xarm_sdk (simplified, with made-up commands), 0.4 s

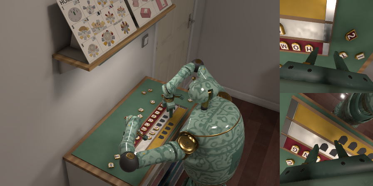R 400 -129 60, -7 -9 -99, -76 65 0, 51. L 434 274 60, 14 -1 -99, 2 100 -1, 51. Base. Camera -316 1269 1407, 45 -65 -61, -81 -59 3
right.set_servo_cartesian([400.4, -128.9, 59.9, -179.8, -6.5, -130.3])
right.set_gripper_position(396)
left.set_servo_cartesian([433.6, 274.2, 59.9, -179.7, 8.3, 179.1])
left.set_gripper_position(391)
base.move(0.0, 0.0, 0.0)

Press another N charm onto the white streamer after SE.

right.set_servo_cartesian([410.1, -13.1, 59.1, -180.0, -1.5, -92.8])
left.set_servo_cartesian([446.7, 392.3, 57.8, -180.5, 1.4, 216.5])
base.move(0.0, -0.1, 0.0)
